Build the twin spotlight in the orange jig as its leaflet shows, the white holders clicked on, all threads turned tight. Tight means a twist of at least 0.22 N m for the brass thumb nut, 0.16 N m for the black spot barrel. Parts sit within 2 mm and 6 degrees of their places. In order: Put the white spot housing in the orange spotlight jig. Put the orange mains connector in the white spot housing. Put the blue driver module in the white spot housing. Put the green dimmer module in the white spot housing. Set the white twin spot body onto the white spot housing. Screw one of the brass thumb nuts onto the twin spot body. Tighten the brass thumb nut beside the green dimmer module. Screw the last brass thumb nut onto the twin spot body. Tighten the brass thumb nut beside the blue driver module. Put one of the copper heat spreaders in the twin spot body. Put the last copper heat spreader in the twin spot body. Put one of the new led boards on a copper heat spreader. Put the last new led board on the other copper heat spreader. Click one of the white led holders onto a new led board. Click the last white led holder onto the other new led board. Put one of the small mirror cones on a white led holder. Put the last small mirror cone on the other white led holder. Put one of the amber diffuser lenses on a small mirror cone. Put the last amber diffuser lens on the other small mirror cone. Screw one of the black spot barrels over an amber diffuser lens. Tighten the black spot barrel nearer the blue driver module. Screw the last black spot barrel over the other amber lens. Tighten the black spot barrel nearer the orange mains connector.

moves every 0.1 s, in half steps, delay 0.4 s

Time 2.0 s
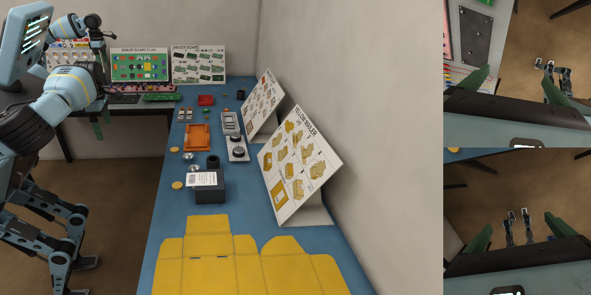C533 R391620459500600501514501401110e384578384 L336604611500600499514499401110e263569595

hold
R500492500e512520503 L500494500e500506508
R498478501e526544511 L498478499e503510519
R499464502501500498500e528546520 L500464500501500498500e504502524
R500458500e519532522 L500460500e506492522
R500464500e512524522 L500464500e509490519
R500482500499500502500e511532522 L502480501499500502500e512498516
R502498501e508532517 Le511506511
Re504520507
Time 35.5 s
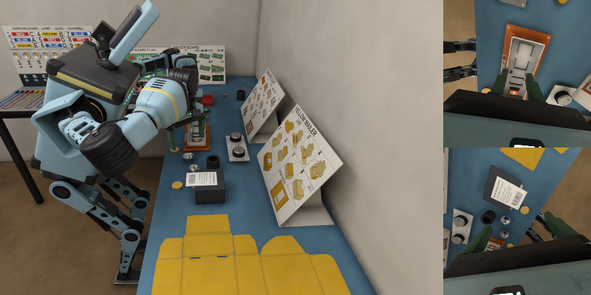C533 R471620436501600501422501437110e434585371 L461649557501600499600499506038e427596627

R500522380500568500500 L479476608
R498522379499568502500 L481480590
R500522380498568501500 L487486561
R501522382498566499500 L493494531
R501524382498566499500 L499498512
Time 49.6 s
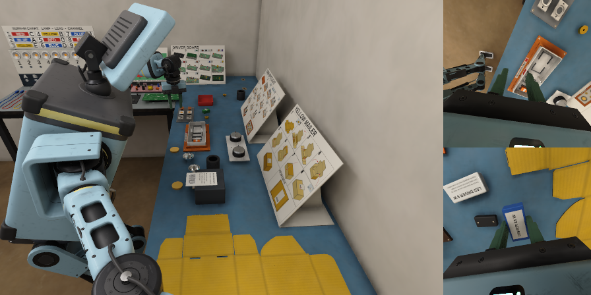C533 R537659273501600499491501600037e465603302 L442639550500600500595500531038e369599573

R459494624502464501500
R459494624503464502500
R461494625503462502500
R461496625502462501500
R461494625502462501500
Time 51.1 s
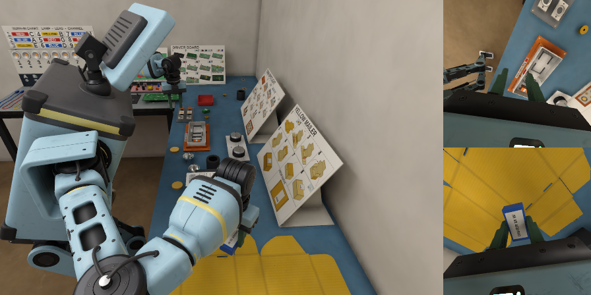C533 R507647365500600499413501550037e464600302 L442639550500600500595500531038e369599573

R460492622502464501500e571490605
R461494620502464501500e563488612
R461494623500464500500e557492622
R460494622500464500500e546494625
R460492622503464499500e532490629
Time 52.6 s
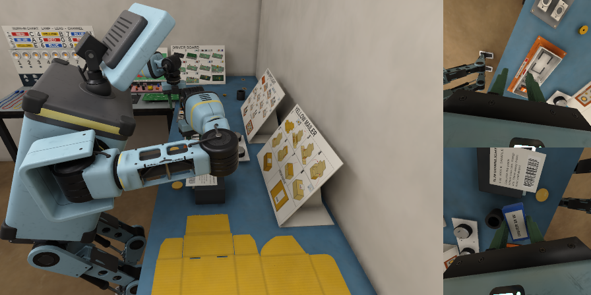C533 R474641463500600499412500452037e498595390 L442639550500600500595500531038e369599573

hold
hold
hold
B500502499
B500504498
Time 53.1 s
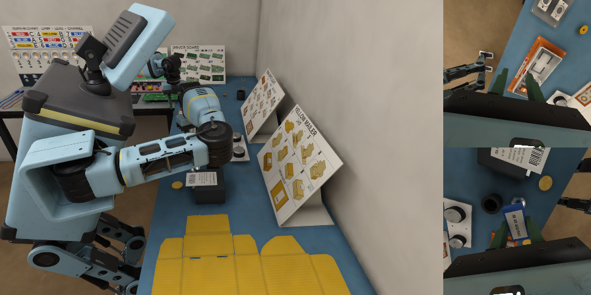C533 R472641471500600500417500445037e495594398 L442639550500600500595500531038e369599573

B500507496
B499509495
B499512494
B499514492
B499516491
R501500503 B499519490
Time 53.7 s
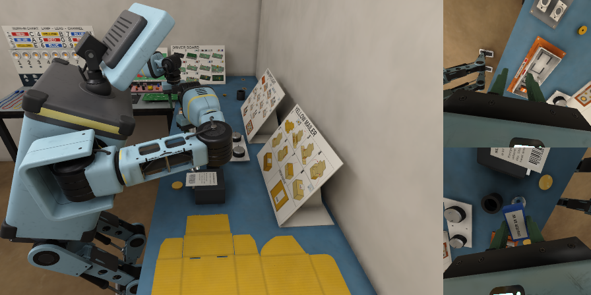C533 R472641472500600500416500445037e495595399 L442639551500600500595500530038e370599575

B499521489
B499523487
B499525486
B499527485
B498529484
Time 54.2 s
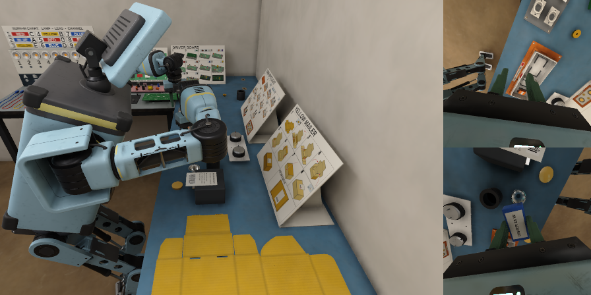C533 R470641477500600500415500448037e491595403 L443639557500600500596500527038e371599582

B498531483
B498533483
B499534482
B499535481
B498536480
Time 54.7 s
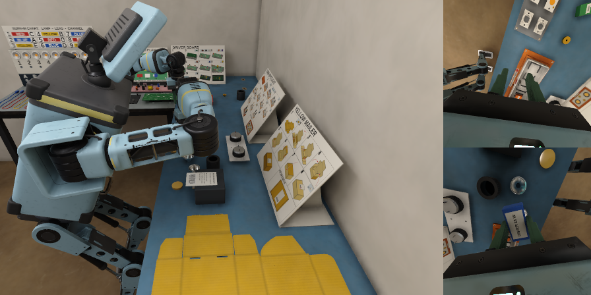C533 R468641485500600500412500453037e485594410 L445639566500600500598500522038e375599596

B498537479
B498538479
B498539479
B498540479
B499541478
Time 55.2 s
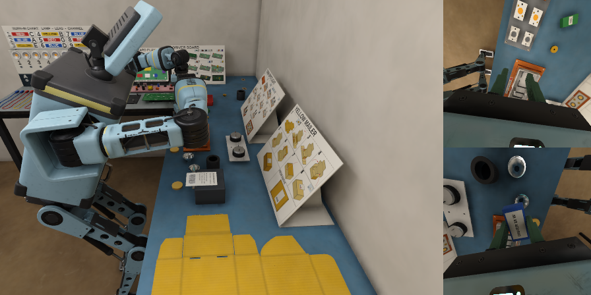C533 R465641496500600500409500459037e477594421 L449639579500600500599500515038e380599613

B499541478
B498540478
B498540478
B498540478
B498540478
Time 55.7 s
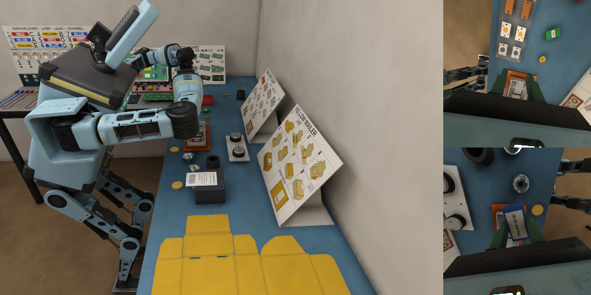C533 R463641509500600500406500467037e469594433 L453639593500600500600500507038e388599633

B498539478
B498538479
B498537480
B499537480
B499536480
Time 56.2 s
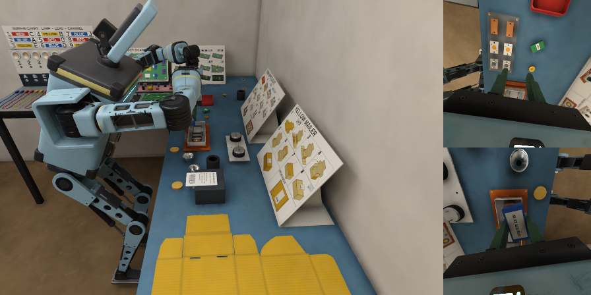C533 R463641523500600500403500474037e462594446 L460639607500600500600500499038e398599652

B498534481
B498532483
B499531484
B499529484
B498528484
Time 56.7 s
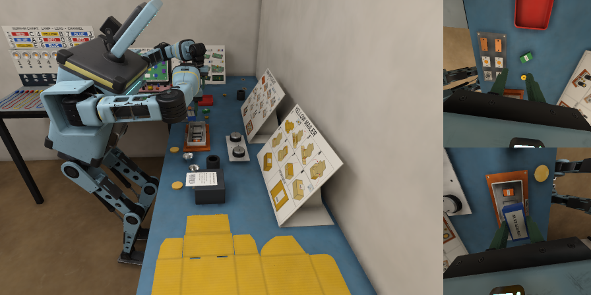C533 R463641535500600500402500482037e456594459 L467639620500600500600500491038e409599669

B498526486
B499523487
B499521489
B499519490
B499517491
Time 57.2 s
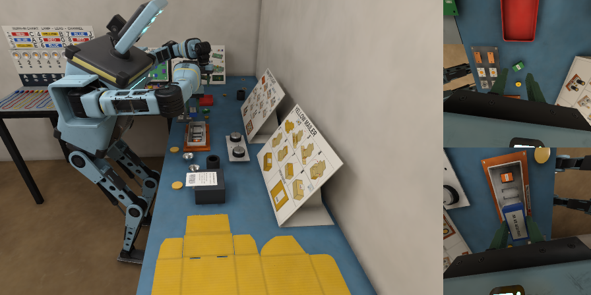C533 R464641545500600500401500488037e452594470 L473639629500600500599500485038e418599683

B499514492
B499512493
B500509495
B500507496
B500504498
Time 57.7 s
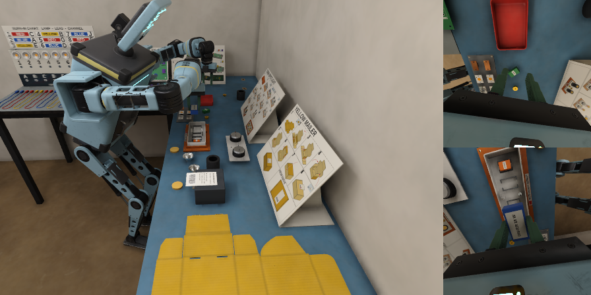C533 R465641552500600500400500492037e450594477 L477639636500600500598500481038e425599691

hold
hold
hold
hold
hold
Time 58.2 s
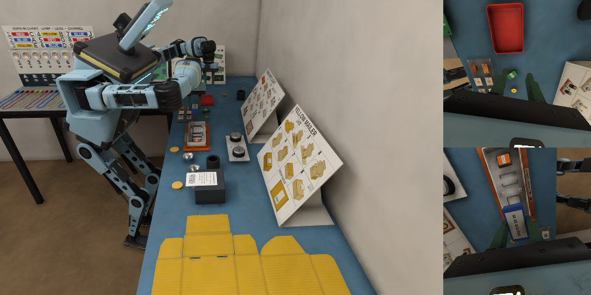C533 R466641555500600500400500494037e450594480 L480639638500600499598500479038e428599695

R496518500
R492538500
R490564500
R488580502500498500500
R490578502
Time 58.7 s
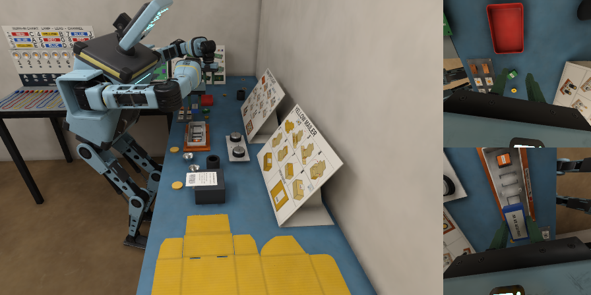C533 R466641555500600500400500494037e450594480 L479639638500600500598500479038e428599695

R492564502
R496542500
R498522500
R500508500
hold
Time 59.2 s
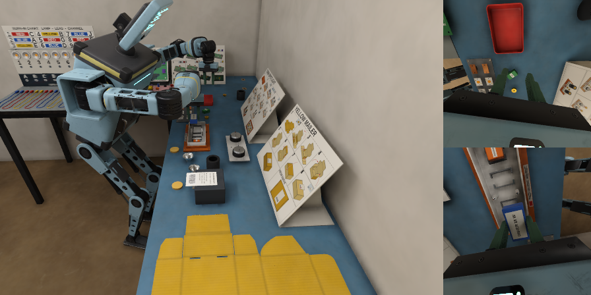C533 R463658555500600500400500493037e450604480 L479639638500600500598500479038e428599695

hold
hold
hold
hold
hold
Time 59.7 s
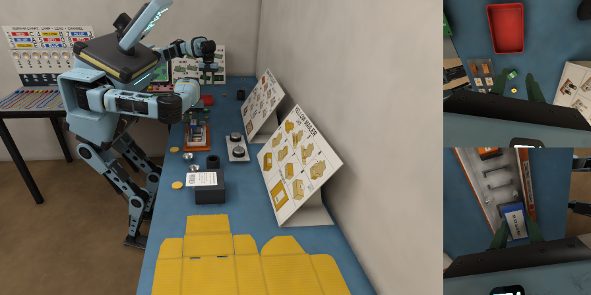C533 R463664555500600500400500493037e449607480 L479639638500600500598500479038e428599695

R512512504
R524522508498502498500
R522522508
R514514506
R506512502
R502510500
R500510500
R500508500
R500508500
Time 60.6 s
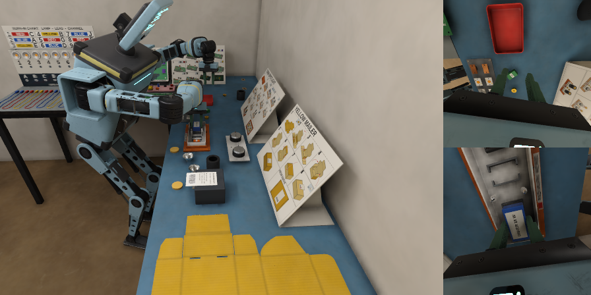C533 R467668557501600499400500494037e450609482 L479639638500600500598500479038e428599695

R500508500
hold
hold
hold
R500500500500500500510
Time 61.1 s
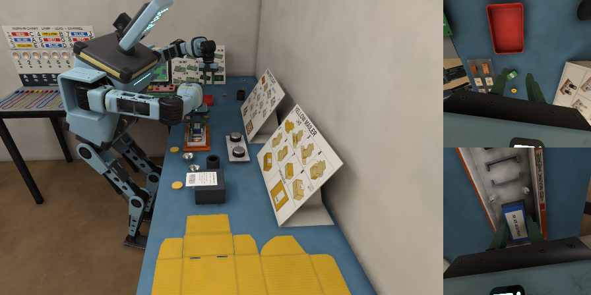C533 R467671557501600499400501494037e450610483 L479639638500600500598500479038e428599695

R500500500500500500507
hold
hold
hold
hold
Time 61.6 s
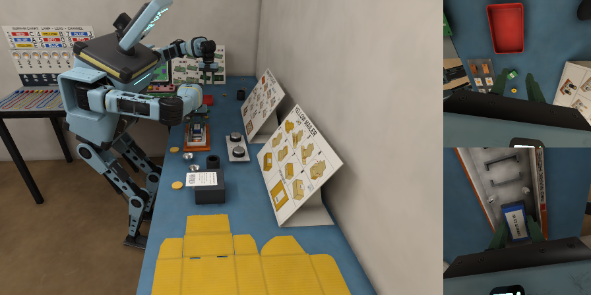C533 R467671557501600499400501494046e450611483 L479639638500600500598500479038e428599695

R500476500 L498516490500488500520
R500448496 L494534476500472500500
R498430478 L490556462500454500500
R490428454 L488572450500440500500
R484440420 L484584444500432500500
R478456392500502502500 L484584442498430500500
R474470376 L486572448498438498500
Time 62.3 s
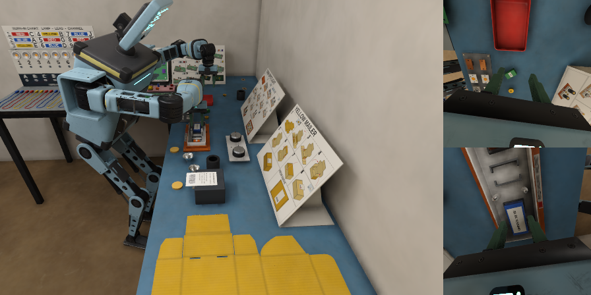C533 R467664556501600499400501494044e450608482 L479644635500600500600500493058e429599694

R472478374500500502500 L490556460500450498500
R472480374e432486386 L494538476500468500500
R472482374e422486392 L496520488500482500500e510498494
R472482372e412490398 L498508494e504494498
R472482372e404496408 L500500498
